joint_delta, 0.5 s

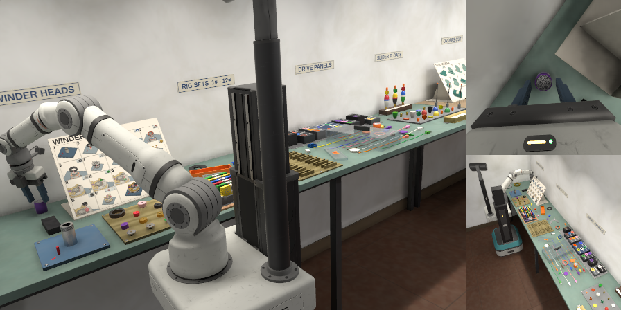R joints 60 52 59 -13 66 78, 372 -643 47, -15 -16 -98, -72 69 0, 51. Torso joints 383. Base. Camera 374 770 509, -47 -83 -28, -85 51 -8

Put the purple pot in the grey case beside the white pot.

R499504510494484507500
